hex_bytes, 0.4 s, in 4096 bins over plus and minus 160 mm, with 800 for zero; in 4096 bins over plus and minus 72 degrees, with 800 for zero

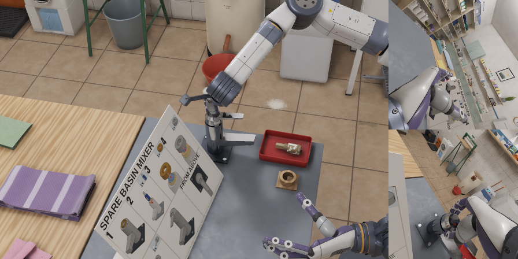R -20 1061 1041, 2 100 0, -21 1 98, 46, tips 15 16 124, 24 77 125, 6 77 125, -10 43 56, -22 42 51. L 122 882 559, -77 -15 62, 63 -18 75, 96, tips 15 12 123, 21 -106 124, 4 -106 125, -13 -107 122, -28 -104 102. Camera 1218, -5 73 68, 100 7 0

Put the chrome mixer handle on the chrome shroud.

7DD7FB6727F07FB7D617A8006CA80380291F80280092B8038047EE84B8067EB840800800800800800800000800800800800800800800800800800800800800800800
